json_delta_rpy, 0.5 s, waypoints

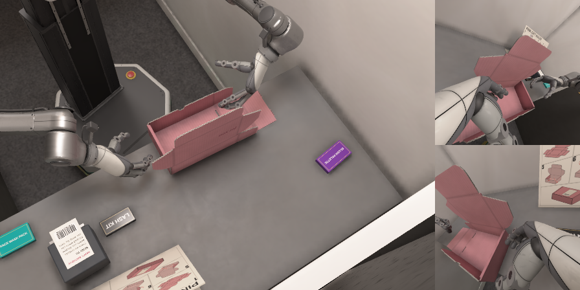R 483 -193 957, -17 78 -60, 94 -7 -35, 71, tips 12 7 134, 25 95 135, 6 94 135, -11 96 131. L 536 100 1016, -69 -60 -40, -72 56 40, 104, tips 9 10 133, 25 -111 135, 7 -113 136, -12 -113 131. Base. Camera 951 -451 2170, -23 32 -92, 74 68 5

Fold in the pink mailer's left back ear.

{"right": {"position": {"x": -18.5, "y": 55.7, "z": 19.3}, "rotation": {"roll": -19.1, "pitch": -3.4, "yaw": 2.7}, "thumb": {"thumb_x": -0.4, "thumb_y": -0.2, "thumb_z": 0.0}, "index": {"index_x": 0.0, "index_y": 0.2, "index_z": 0.0}, "middle": {"middle_x": 0.0, "middle_y": 0.2, "middle_z": 0.0}, "ring": {"ring_x": 0.0, "ring_y": 0.2, "ring_z": 0.0}}, "left": {"position": {"x": 1.2, "y": 7.1, "z": 2.2}, "thumb": {"thumb_x": 0.4, "thumb_y": -0.5, "thumb_z": 0.4}, "index": {"index_x": 0.0, "index_y": -1.5, "index_z": 0.3}, "middle": {"middle_x": 0.0, "middle_y": -0.1, "middle_z": 0.0}, "ring": {"ring_x": 0.0, "ring_y": -0.1, "ring_z": 0.0}}, "base": {"forward": -0.1, "left": 0.0, "turn_left": 0.0}}
